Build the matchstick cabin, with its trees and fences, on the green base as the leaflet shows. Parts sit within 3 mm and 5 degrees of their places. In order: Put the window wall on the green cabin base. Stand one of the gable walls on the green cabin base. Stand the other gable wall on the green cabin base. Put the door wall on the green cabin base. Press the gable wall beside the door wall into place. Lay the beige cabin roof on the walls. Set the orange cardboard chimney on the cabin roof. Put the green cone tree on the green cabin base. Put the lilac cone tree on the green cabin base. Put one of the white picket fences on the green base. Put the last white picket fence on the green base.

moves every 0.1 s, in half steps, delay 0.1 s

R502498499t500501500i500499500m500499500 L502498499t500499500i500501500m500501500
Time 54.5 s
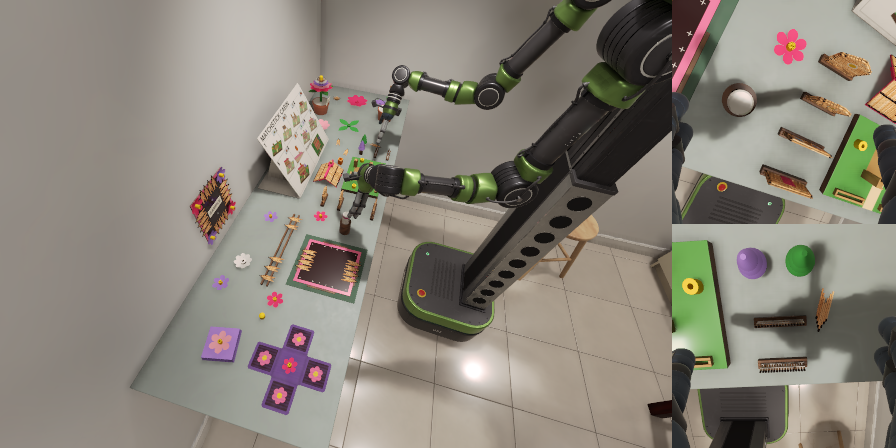C552 R561702542483598505522499597126t500425646i512574647m488574647e651637518 L522691429465592519489476597126t500575645i512426647m488426647e630642399

R506494489501496502500t500509500i500491500m500491500 L506488493498498501500t500491500i500509500m500509500
R513484472501490502500t500512500i500488500m500488500 L509472481496498502500t500488500i500512500m500512500
R522472448500482504500t500511499i500489499m500489499 L514448465494496505500t500489500i500511500m500511500
R530460427501476506500t500510499i500490499m500490499 L518424450492494506500t500489500i500511500m500511500
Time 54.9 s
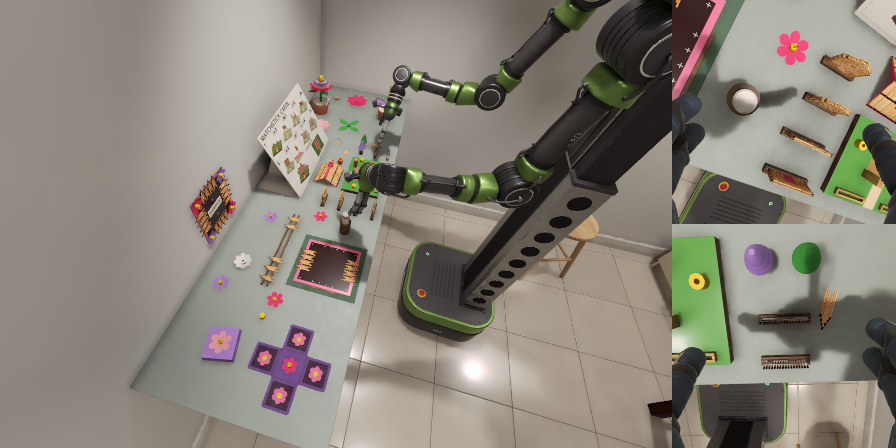C552 R562700538482598505518499598108t500437646i512562647m488562647e653638516 L523688427464592517488478597109t500564646i512438647m488438647e632642399

R538452407500468509500t500511500i500489500m500489500 L524406438488490508500t500489500i500511500m500511500
R544446396500464509500t500512500i500488500m500488500 L527394430486490509500t500489500i500511500m500511500
R545444388498462510500t500512500i500488500m500488500 L527388426486488509500t500489500i500511500m500511500
R544442387498462510500t500512500i500488500m500488500 L526386424486488509500t500489500i500511500m500511500
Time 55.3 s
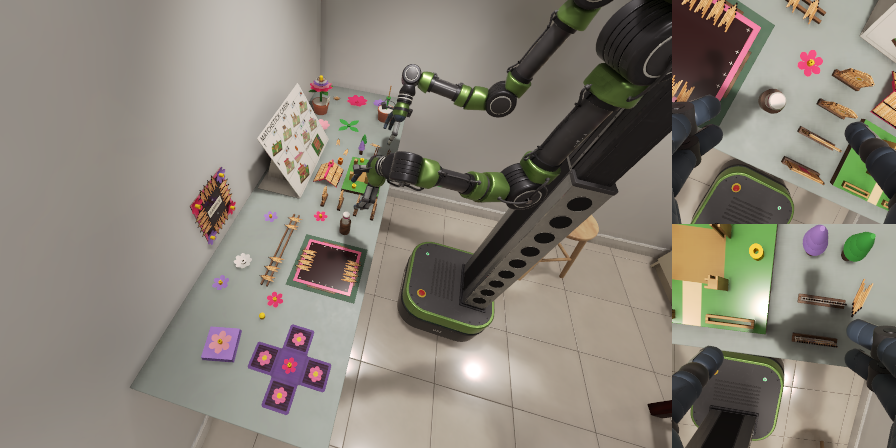C552 R568692521476597501498499600081t500450645i512548647m488548647e663641509 L527671415458591508484484597083t500550646i512451647m488451647e637643398

R544442387498462510500t500512500i500488500m500488500 L526386424485488509500t500489500i500511500m500511500
R544442387498460510500t500512500i500488500m500488500 L527386426485490509500t500489500i500511500m500511500
R544442387496460511500t500512500i500488500m500488500 L527386426485490509500t500489500i500512500m500512500
R545442388495460509500t500512500i500488500m500488500 L527384426485488507500t500488500i500512500m500512500
